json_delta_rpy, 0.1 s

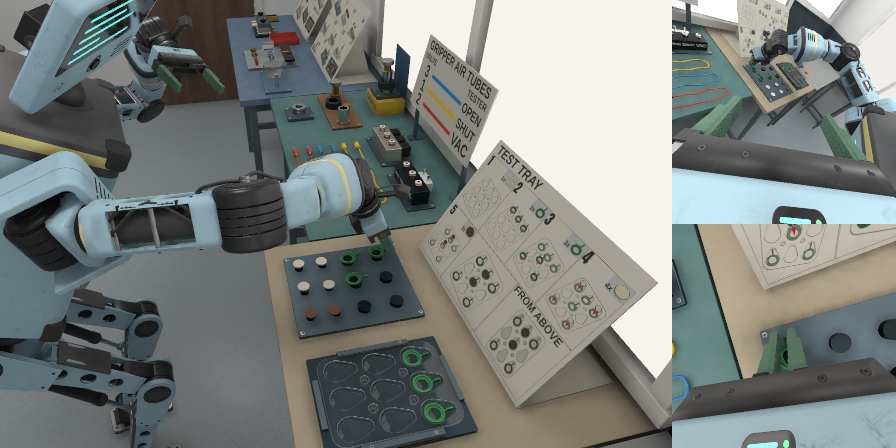R 684 -288 31, 42 -12 -90, -28 -96 0, 10. L 396 112 297, 30 -89 -35, -84 -42 34, 110. Base. Camera 238 -961 735, 33 70 -63, 91 -42 0

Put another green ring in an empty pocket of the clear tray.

{"right": {"position": {"x": -0.1, "y": 0.1, "z": -0.4}, "grip": 0.00}}
